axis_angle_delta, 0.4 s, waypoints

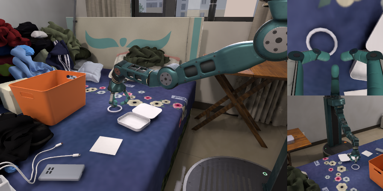R 694 -159 464, 0 -1 -100, -87 50 0, 27, tips 0 -22 136, 19 11 137, -19 11 137. Camera 220 572 903, 36 -84 -40, -92 -40 1

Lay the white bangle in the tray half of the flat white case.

position: 0.0 0.1 -3.3; rotation: 0.91 -0.41 0.02 0.3; gripper: 2.8; thumb: 0.0 0.0 0.1; index: 0.0 -0.1 0.0; middle: 0.0 -0.1 0.0
